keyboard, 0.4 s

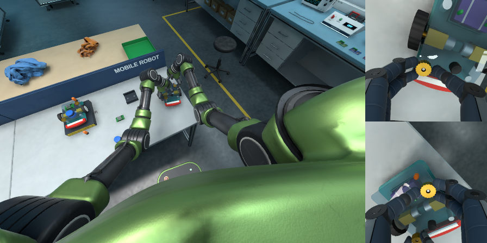R -61 708 640, 0 100 1, 97 1 -24, 19, tips 0 -18 144, 12 18 146, -12 19 146. L -117 709 530, 0 100 0, 88 0 47, 20, tips 0 17 145, 12 -21 146, -12 -19 146. Base. Camera 1633, 0 90 43, 100 0 0

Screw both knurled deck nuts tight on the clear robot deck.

R> a1 r13 k1 q4 x2 L> r13 s1 q12 thumb 0 2 0
